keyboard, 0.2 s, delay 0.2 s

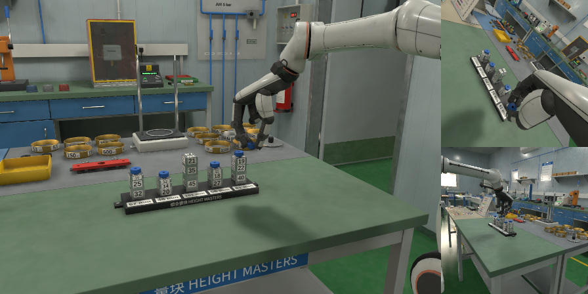R 88 270 949, 1 100 -2, -78 2 62, 17, tips 22 48 176, 34 86 178, 9 87 177, -14 61 79, -31 60 72. Base. Camera 1219, 0 29 96, 100 -1 0

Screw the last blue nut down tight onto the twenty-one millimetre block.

> a45 w6 x15 index 0 -1 -1
